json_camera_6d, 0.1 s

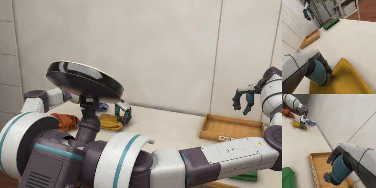R 530 80 1346, -9 90 42, -41 -42 81, 36, tips 22 30 153, 30 86 155, 6 86 154. L -117 182 1639, -3 95 30, -96 -11 27, 0, tips 21 -44 154, 29 -63 155, 6 -63 154. Base. Camera 1487, 3 -95 -30
{"right": {"position": [0.530, 0.080, 1.346], "rotation": [-0.910, 0.098, -0.403, -0.405, -0.416, 0.814], "gripper": 0.036, "thumb": [0.022, 0.030, 0.153], "index": [0.030, 0.086, 0.155], "middle": [0.006, 0.086, 0.154]}, "left": {"position": [-0.117, 0.182, 1.639], "rotation": [-0.292, 0.283, -0.914, -0.956, -0.114, 0.271], "gripper": 0.000, "thumb": [0.021, -0.044, 0.154], "index": [0.029, -0.063, 0.155], "middle": [0.006, -0.063, 0.154]}, "base": [0.000, 0.000, 0.000]}

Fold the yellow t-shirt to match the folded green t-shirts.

{"right": {"position": [0.530, 0.081, 1.347], "rotation": [-0.910, 0.097, -0.403, -0.405, -0.415, 0.815], "gripper": 0.035, "thumb": [0.022, 0.029, 0.154], "index": [0.030, 0.086, 0.155], "middle": [0.006, 0.086, 0.154]}, "left": {"position": [-0.117, 0.185, 1.640], "rotation": [-0.293, 0.282, -0.914, -0.956, -0.112, 0.272], "gripper": 0.000, "thumb": [0.024, -0.068, 0.146], "index": [0.029, -0.046, 0.149], "middle": [0.007, -0.057, 0.151]}, "base": [0.000, 0.000, 0.000]}
